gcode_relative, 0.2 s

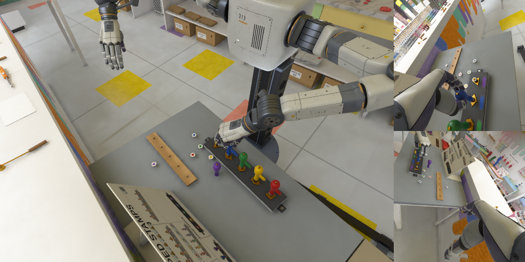R 540 -319 1113, 0 0 -100, 65 76 0, 96, tips 15 -12 123, 21 106 124, 4 106 125, -13 107 122, -28 104 102. L 480 204 962, 0 0 -100, -55 83 0, 20, tips 15 -29 124, 24 -64 126, 7 -65 125, -10 -43 56, -22 -42 51. Base. Camera 885 500 1638, -42 -48 -77, -71 70 -5

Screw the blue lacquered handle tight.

T2 G91 G1 X1.0 Y-0.3 Z0.8 A0.2 B0.1 C-14.0 S5.0
